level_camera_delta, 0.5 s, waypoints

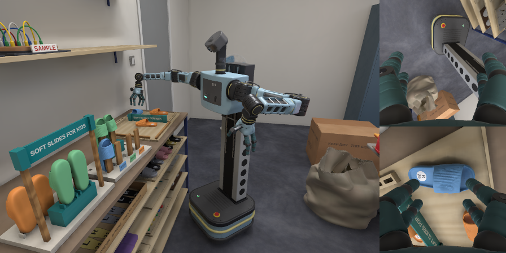R -445 499 1789, -14 97 -21, 54 26 80, 67, tips 18 -42 130, 19 42 131, -19 41 131, -19 -42 131. L 234 456 953, -7 92 38, -53 -36 77, 112, tips 19 66 131, 19 -66 131, -19 -66 131, -19 66 131. Base. Camera 594, -1 37 93, 100 2 0

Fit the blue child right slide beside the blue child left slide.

R499542498500499500499t500500500m500500500r500499500 L500500500500500500500 B500500500
